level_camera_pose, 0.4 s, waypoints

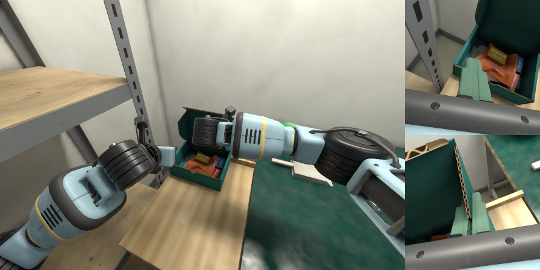R 102 349 468, 44 58 68, 84 1 -55, 3. L -117 320 356, 10 56 82, 99 0 -12, 0. Base. Head -8 36. Camera 525, 0 59 81, 100 0 0
R525587367544558568584501445003 L471580339510556582599500488000 B500500500 E500500

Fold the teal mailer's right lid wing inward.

R525588366544553573585501448003
